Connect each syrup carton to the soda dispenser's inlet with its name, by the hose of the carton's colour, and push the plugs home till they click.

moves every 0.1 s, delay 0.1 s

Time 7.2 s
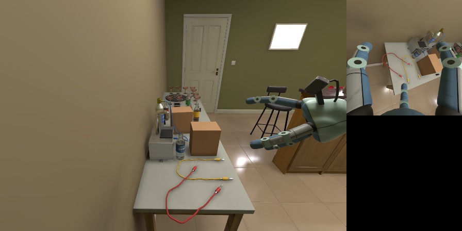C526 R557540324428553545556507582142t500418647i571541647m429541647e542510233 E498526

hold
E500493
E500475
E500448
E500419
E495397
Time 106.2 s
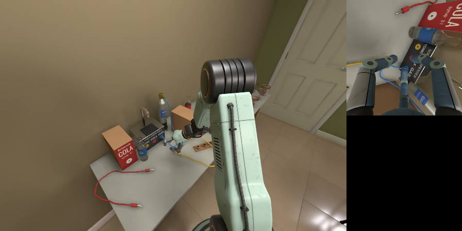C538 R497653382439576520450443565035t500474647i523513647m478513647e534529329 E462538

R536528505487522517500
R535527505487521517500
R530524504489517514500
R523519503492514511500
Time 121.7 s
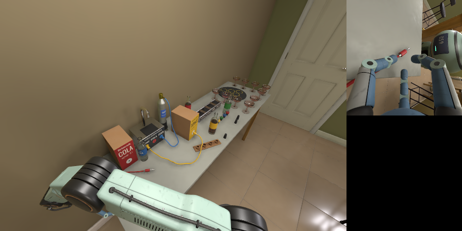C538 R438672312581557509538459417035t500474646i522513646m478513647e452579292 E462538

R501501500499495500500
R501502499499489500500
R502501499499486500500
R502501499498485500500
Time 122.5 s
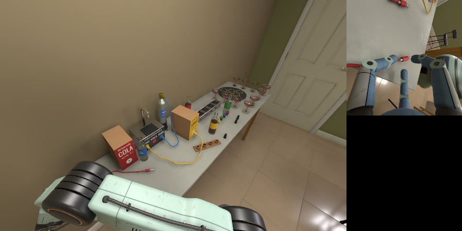C538 R440673312572557539568454442035t500474646i522513646m478513647e451573284 E462538

R505502498493470495500
R505503499492470494500
R506503499491470494500
R506502498491471494500
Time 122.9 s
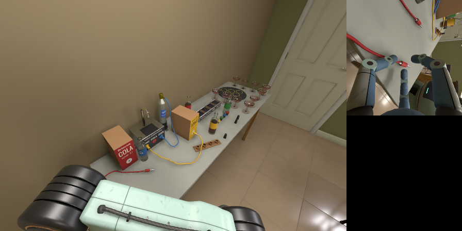C538 R441675312553559561581444484035t500474646i522513646m478513647e453564277 E462538

R506502499490472493500
R506502499489472492500
R506502500489472492500
R506502500488472492500
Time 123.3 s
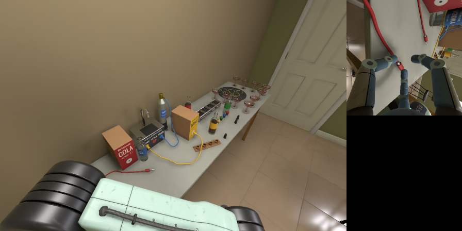C538 R443676312530565570571436528035t500474646i522513646m478513647e457556273 E462538

R507502500487473492500
R507502501486474492500
R505502501486474493500
R504501501486474494500
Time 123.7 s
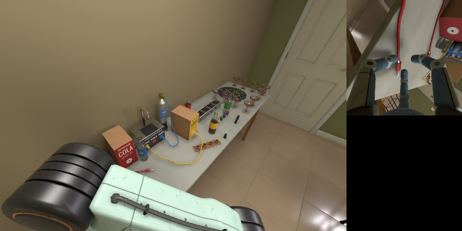C538 R446677312511576564543438566035t500474646i522513646m478513647e462547276 E462538

R504500502485473494500
R503499502485473495500
R502500502485473496500
R503500502486473496500
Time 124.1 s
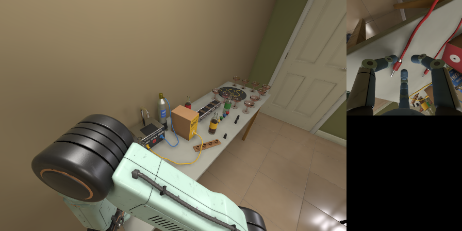C538 R446678312494588546506454589035t500474646i522513646m478513647e470538283 E462538

R503500502487473496500
R502500502487472496500
R502500502487472497500
R501500502488472498500
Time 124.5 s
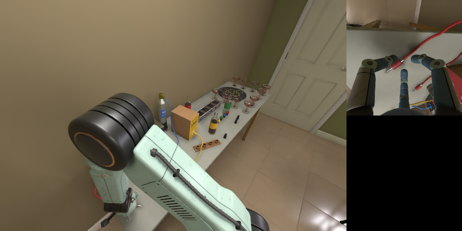C538 R447678312485596523465473590035t500474646i522513646m478513647e477534293 E462538

R501501502492480499500
R501501501496489499500
R500500500497492500500
R501500501498493500500
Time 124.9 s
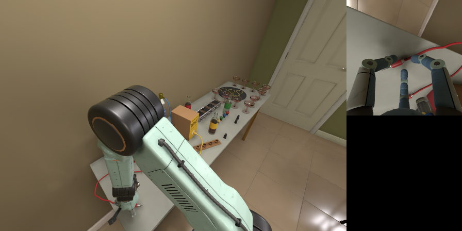C538 R447678312483598508441483579035t500474646i522513646m478513647e481533299 E462538

hold
hold
hold
hold
R500500500498496500500
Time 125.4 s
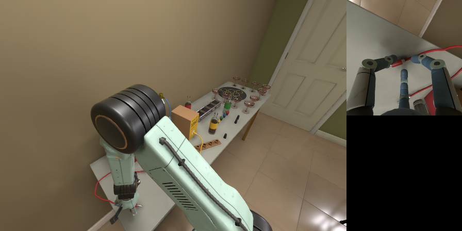C538 R448678312483598506437485576035t500474646i522513646m478513647e482533301 E462538

R500500500497493501500
R499500501497492502500
R499501500497491503500
R501501500497491503500
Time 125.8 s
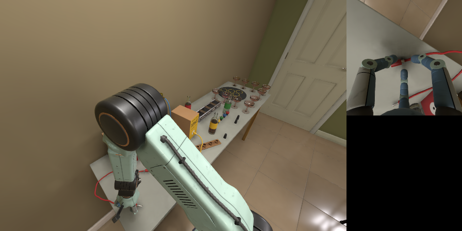C538 R447678312482598500430487570035t500474646i522513646m478513647e482533302 E462538

R501500500497491502500
R501500500497491501500
R500501500497491501500
R500501500497492501500
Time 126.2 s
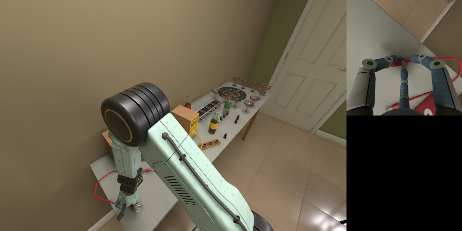C538 R448679312480598492421488560035t500474646i522513646m478513647e484534305 E462538

R501500501497491501500
R501500501495484503500
R502501501493475505500
R502502502492471505500
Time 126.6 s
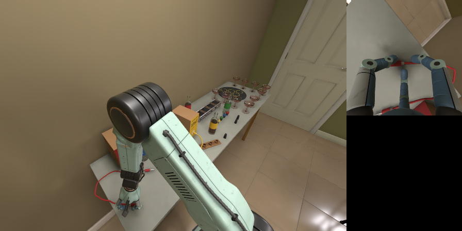C538 R448679312479596482411489544035t500474646i522513646m478513647e484535309 E462538

R501501502493470505500
R501501501493470505500
R501501501493469504500
R501502502494470504500
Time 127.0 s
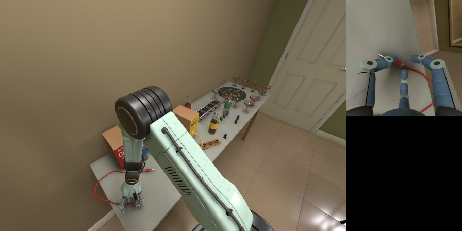C538 R449679312485591462401484500035t500474646i522513646m478513647e484540315 E462538

R500502502495470504500
R500501501495469503500
R500502500495469502500
R499502500495470501500t500499501
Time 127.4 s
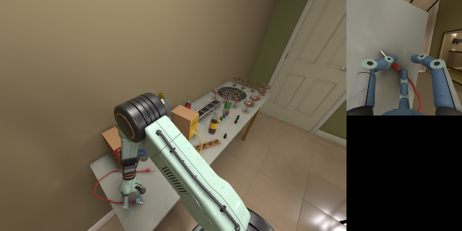C538 R449680312501587451413477457035t500475646i522513646m478513647e481547318 E462538

R499502500496469500500
R499502500496469499500
R499502500496469498500t500498501
R498502500496469497500
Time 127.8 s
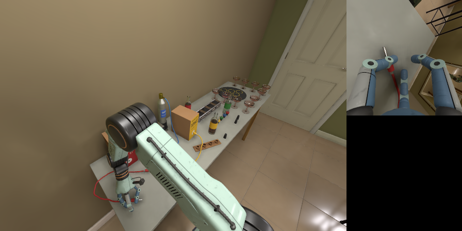C538 R450680312525584452441473423034t500475646i522513646m478513647e475554317 E462538

R498502499495470496500t500498501
R498502498495470494500t500497501
R499502498496470493500
R499503498496470492500
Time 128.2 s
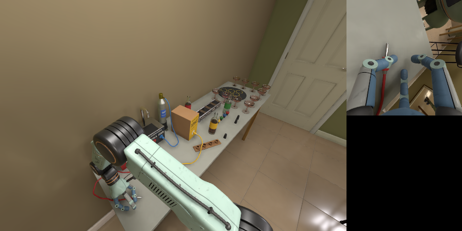C538 R450680312555577466485470406035t500474647i522513646m478513647e465564310 E462538

R498503498496471491500t500498500
R498502498496474490500
R499502498497477490500
R499502498498480490500
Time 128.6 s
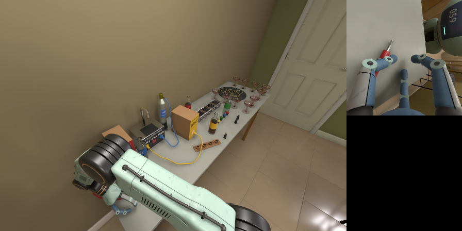C538 R450681312573567486515464408035t500474647i522513646m478513647e459571304 E462538

R500503498498483491500t500502500i498499500m503498500
R501505498498488494500t500504500i497498500m504498500
R504506498499493496500t500504501m504498500
R504506499t500503501i497498501m505498500
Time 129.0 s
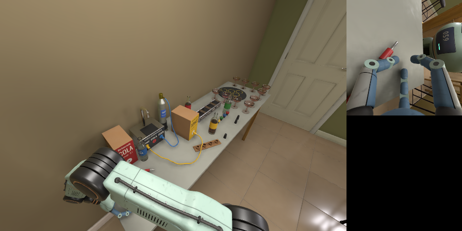C538 R451681312581558502531460414028t500480646i520512646m480511647e454577298 E462538

R502506499t500503501i497498501m505498500
R500505500t500505500i496498500m504497500
R500504499t500505500i495497500m504497500
R500504499t500504500i495497500m504497500
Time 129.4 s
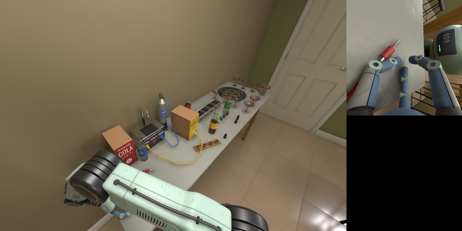C538 R451683312582557503532460414018t500485646i517510647m486509647e453579297 E462538

R501504499t500504500i495497500m503497500
Rt500503501i495497500m503496500
R501503499t500503501i495497499m503496500
Rt500503501i495497500
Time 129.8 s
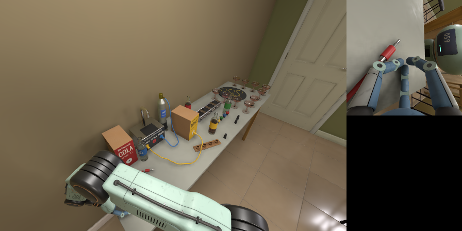C538 R452684312582557503531459414005t500492646i511507647m492507646e453580297 E462538

R500502499500500500500t500503501i495497500m503497501
Rt500503501i496497500m503496500
Rt500501500i498498499m500498500
Rt500505498i492495496m506495496
Rt500508496i488493493m510492494
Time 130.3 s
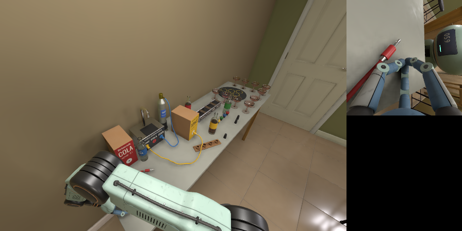C538 R452684312582557503532459414000t500495647i507505647m494505647e453580297 E462538

Ri488493493m510492494
R501502499t500508496m510492494
R501503499
R501504499
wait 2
R501497499
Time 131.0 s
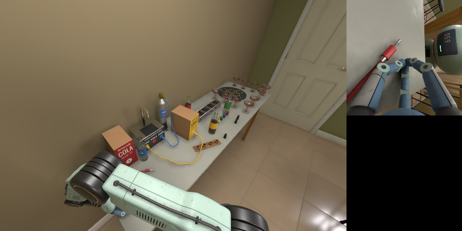C538 R451684312582557503532460414000t500496646i507505648m495506647e453581297 E462538

R501489499
R500478499
R500472499
R500475500
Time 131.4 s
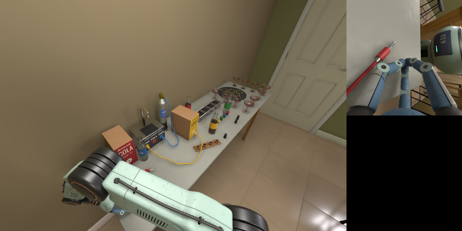C538 R452677312582557503532460414000t500495647i507505647m494505647e454576297 E462538

R500482500
R500491500
hold
Rt500504498i494496497m505495497
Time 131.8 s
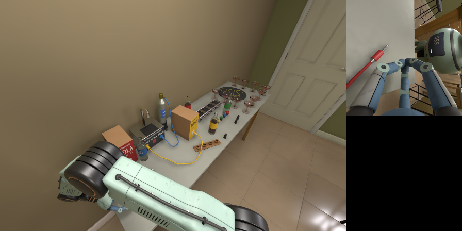C538 R452671312582557503532460414000t500495647i507505647m494505647e456569296 E462538

hold
Rt500503498m504496497
R499500500502502500500t500497499i499500498m499499498
R498500501505504500500t500487500i509505499m490505499
R497500502510506501500t500482500i515509499m484508500
R495500502514509501500t500483500
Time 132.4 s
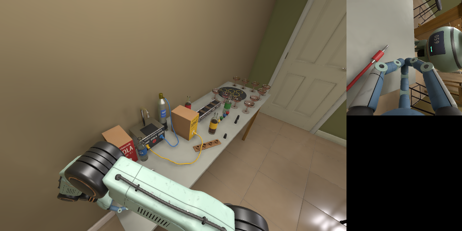C538 R451671312582557503529463412003t500491647i508505647m492506646e456570296 E462538

R493500503519512501500
R492501504523515502500t500496500i504502500m496502500
R492501504524516502500
R492501505526518502500
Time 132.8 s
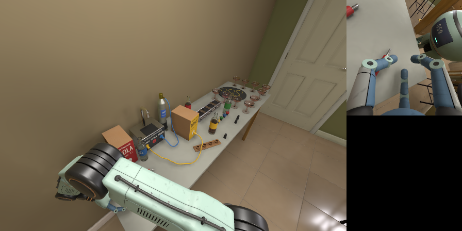C538 R448671314581558504513489401035t500474647i522513647m478513647e455571296 E462538

R491500505526518502500
R491500504526517502500
R491501504526517502500
R491501504526517502500
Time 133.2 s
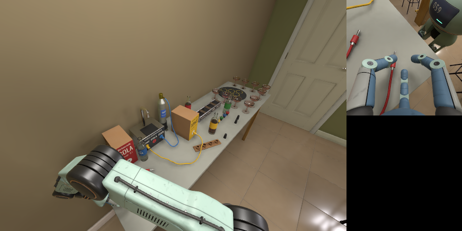C538 R444671316581559506482533407036t500474647i522513647m478513647e454575296 E462538

R491500505526517502500
R492500505526517502500
R492501505526517502500
R491501504526517502500
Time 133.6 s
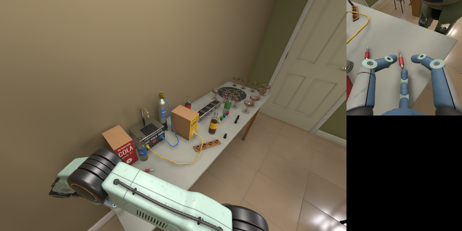C538 R441671318580559507462561431036t500474647i522513647m478513647e454577296 E462538

R491501504526517502500
R492500504524516501500
R493500503520514501500
R495501503516511501500
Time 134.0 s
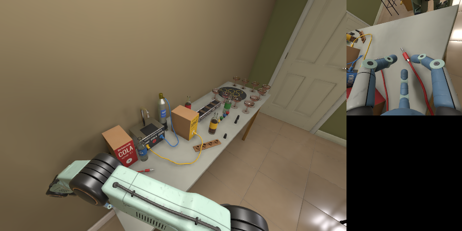C538 R436672320581557509446580475036t500474647i522513647m478513647e452583296 E462538

R497500502511507501500
R498500501507504501500
R499500501504502500500
hold
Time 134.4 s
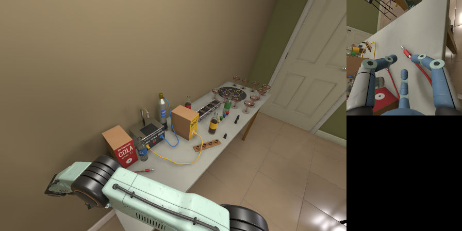C538 R435672321581557509443582492036t500474647i522513647m478513647e452585296 E462538

hold
hold
hold
R504504500
R510509501500499500500
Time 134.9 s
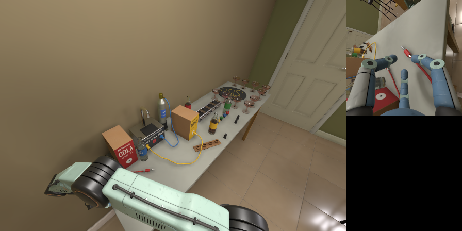C538 R435672321582557510443582494036t500474647i522513647m478513647e452585296 E462538

R517514503
R521517504500498501500
R520517504
R517515503t500506500i496498500m505497500
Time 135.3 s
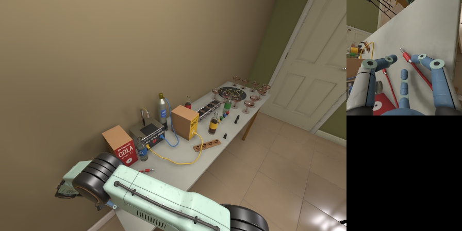C538 R443678322581557512443582492036t500474647i522513647m478513647e453583298 E462538

R513512502
R509508501t500506500i496498500
R504505500t500506500i496497500m505497500
R501505500t500506500i496499500m505498500
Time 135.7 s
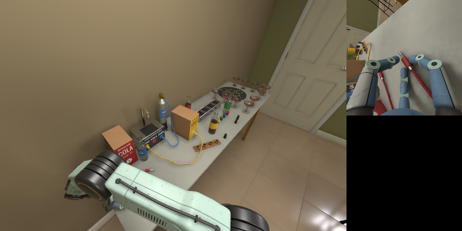C538 R448683323581558512443582492024t500480647i518509646m482509647e453582299 E462538

R500505500t500506500i496499501m505499500
R500504500t500506500i496501501m505500500
R501504500t500506500i500504501m501503501
R501504500t500501499i498503500m502503500
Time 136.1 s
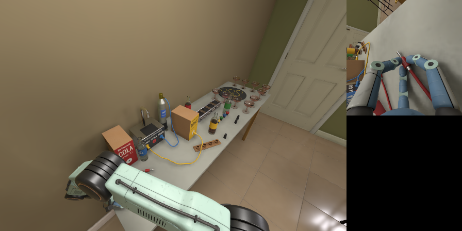C538 R448684323581558512443582492013t500487647i515504646m486504646e453583299 E462538

R501505500t500504497i494501498m506500498
Rt500507495i490499496m510498495
Rt500509496m510500496
Ri491501497
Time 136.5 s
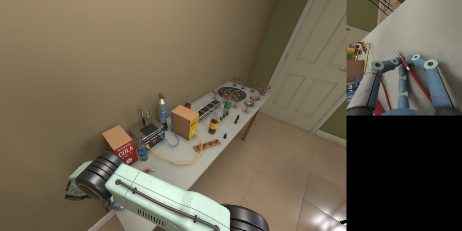C538 R448684323581557512443582492011t500487646i514503645m487503645e453584299 E462538

Rt500508497
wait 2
R501497501
R501490500
R500480500i490498496m509498496
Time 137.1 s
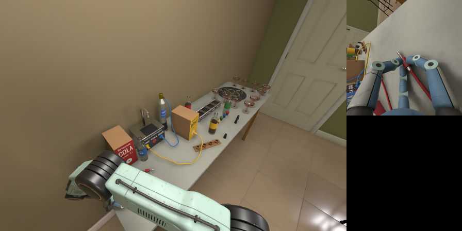C538 R448683323581557512443582492010t500489646i514505646m487505646e453583299 E462538

R499473500t500504498m509496496
R500475500i490496496
R500483500
R500492500
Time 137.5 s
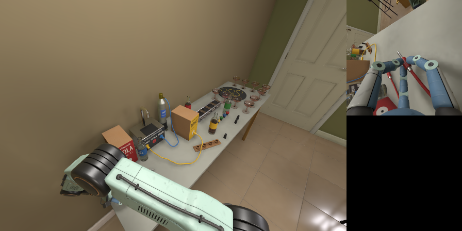C538 R448673323581558512443582492010t500490646i514506646m487505646e455575299 E462538

Rm510497495
R500500500500500499500
hold
hold
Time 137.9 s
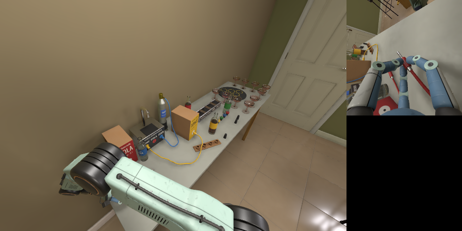C538 R448672323581557512443582492010t500489646i514506646m487505646e455573299 E462538

R500496499498498501500i490496495
R501492497496495503500m511496495
R502486495494490505500
R503481494492486506500
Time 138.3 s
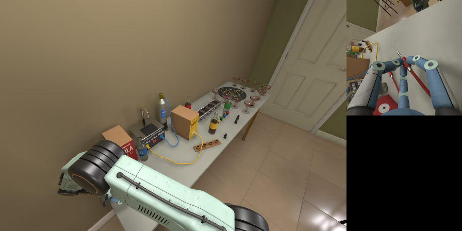C538 R448669322579560514442580486010t500489646i514505646m487505646e456570298 E462538

R504476493491484508500
R505474492490482510500m511497495
R505472491489480510500
R504472491490479510500
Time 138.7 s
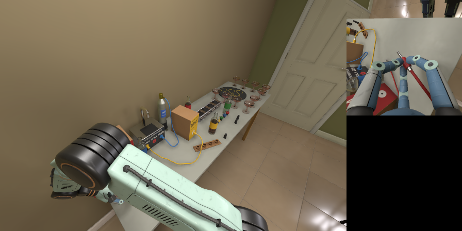C538 R450659319565572524439568459010t500489646i514505646m487505646e463551293 E462538

R504473492491480511500
R505472492492480511500
R505473492493480511500
R505473492493479512500i489496495
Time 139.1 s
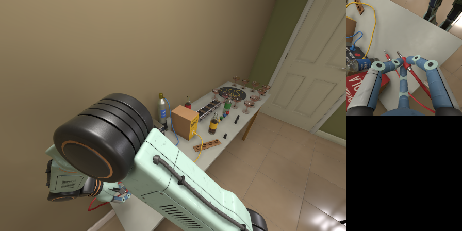C538 R451647316543585531447551433010t500489646i514505646m487505646e478531287 E462538

R505471492494479512500
R506469492495480513500
R509468494497481513500
R512468498498481514500
